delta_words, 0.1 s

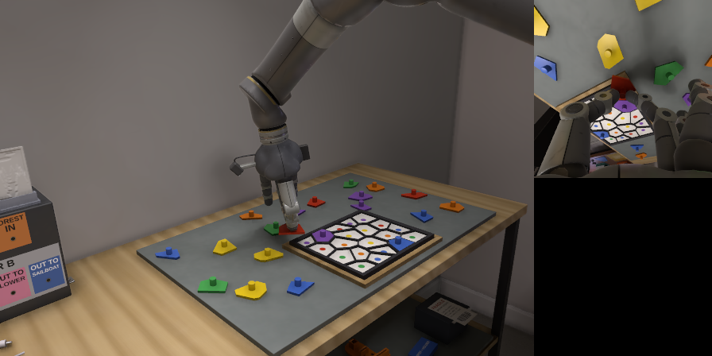R 33 400 905, 15 99 2, -15 0 99, 9, tips 0 -18 176, 30 111 167, 0 14 178, -30 111 168. Base. Camera 487, -1 32 95, 100 4 0

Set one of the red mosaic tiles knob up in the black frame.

R right 30 near 14 cw 22 close 9t500504499i500500500m500494498r500500499 B500500500
